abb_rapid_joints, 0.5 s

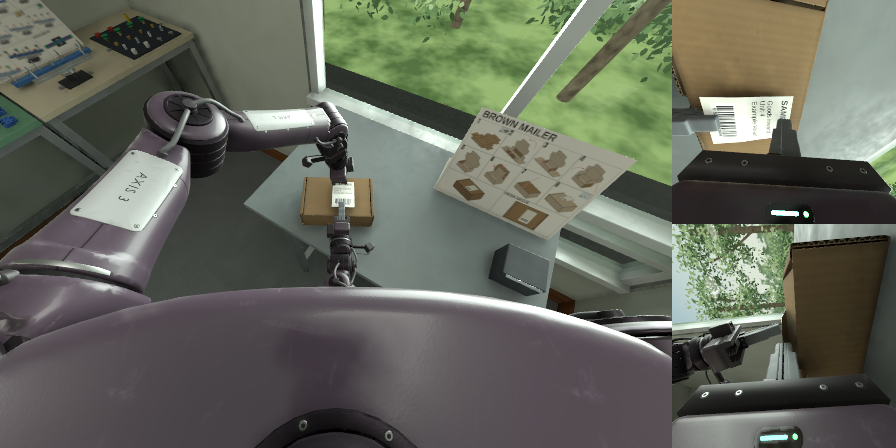R joints -6 -2 -46 73 49 15 -78, 508 -19 91, 100 -2 -5, -5 1 -100, 0. L joints 85 0 -119 54 -49 9 60, 604 -25 106, 17 -17 -97, 99 0 17, 0. Torso joints 822. Base. Head 0 63. Camera 119 0 732, 45 0 -89, 0 -100 0
T_ROB_R: MoveAbsJ [-6.2,-1.6,-45.8,72.8,49.2,15.1,-78.2], vmax, fine, tool0;
T_ROB_R: g_MoveTo 0.3;
T_ROB_L: MoveAbsJ [84.6,0.3,-118.9,53.9,-49.0,8.6,59.6], vmax, fine, tool0;
T_ROB_L: g_MoveTo 0.0;
Set_torso [821.6];
Set_base [0.0,0.0,0.0];
Set_head [0.0,63.1];

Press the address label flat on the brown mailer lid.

T_ROB_R: MoveAbsJ [-6.2,-1.3,-45.9,73.7,49.2,14.5,-78.6], vmax, fine, tool0;
T_ROB_L: MoveAbsJ [81.6,-2.6,-119.9,48.9,-47.6,8.9,58.5], vmax, fine, tool0;
T_ROB_L: g_MoveTo 0.4;
Set_base [-0.2,0.1,0.0];
Set_head [0.1,63.0];
